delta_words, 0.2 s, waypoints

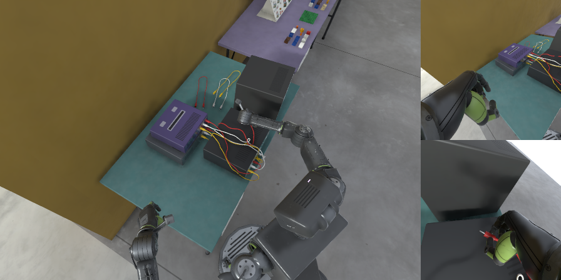R 222 1245 860, -20 96 22, 90 9 43, 0, tips 18 35 106, 19 56 108, 6 45 62, -10 43 56, -22 41 51. L -184 972 248, 33 91 26, 61 0 -79, 11, tips 18 -28 106, 18 -65 107, 6 -44 74, -10 -40 66, -21 -39 59. Base. Camera 1391, 0 86 51, 100 0 0

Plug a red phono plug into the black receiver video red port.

R right 18 up 8 near 11 tipnear 3 ccw 5 tipleft 6 close 1t502517490i504483489m500500500r500500500l501499501 L right 1 tipaway 0 open 1t500501501i500500500m500500500r500500500l500500500 B500500500
